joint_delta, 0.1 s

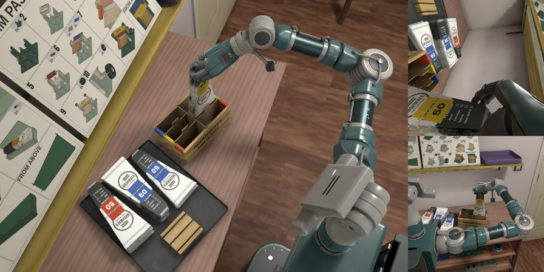R joints 102 83 -87 101 116 -52 -82, 565 -338 338, 69 -9 -72, 16 99 3, 45, tips 16 22 124, 24 83 126, 6 81 125, -10 43 56, -22 42 51. Torso joints 688. Base. Camera 175 280 1317, 25 -38 -89, -87 -49 -4

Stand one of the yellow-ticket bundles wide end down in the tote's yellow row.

R485505495506501519490485t499512497i499495500m500493499r500499500l501500500 B500500500
